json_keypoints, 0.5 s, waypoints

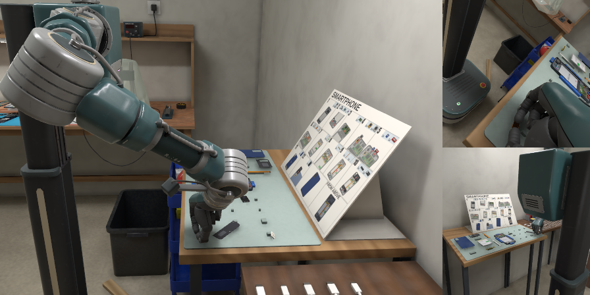R 326 -304 855, -5 -1 -100, -24 97 0, 1, tips 18 34 106, 19 57 108, 7 43 70, -10 40 62, -21 39 56. Base. Camera 308 -979 1306, 9 94 -33, 100 -8 2
{"arm": {"points": [332.0, -302.1, 974.9, 328.2, -314.0, 855.1, 323.0, -293.1, 855.1], "thumb": [18.3, 33.9, 106.0], "index": [18.7, 57.4, 107.5], "middle": [6.6, 43.4, 70.2], "ring": [-9.8, 39.9, 62.3], "little": [-20.7, 39.0, 55.8]}, "base": [0.0, 0.0, 0.000]}

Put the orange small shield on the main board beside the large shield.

{"arm": {"points": [379.8, -208.8, 986.7, 380.4, -220.7, 866.9, 367.4, -205.5, 867.0], "thumb": [18.5, 37.4, 104.2], "index": [19.4, 53.4, 105.6], "middle": [6.6, 43.4, 65.3], "ring": [-9.8, 39.9, 59.3], "little": [-20.7, 40.1, 53.4]}}
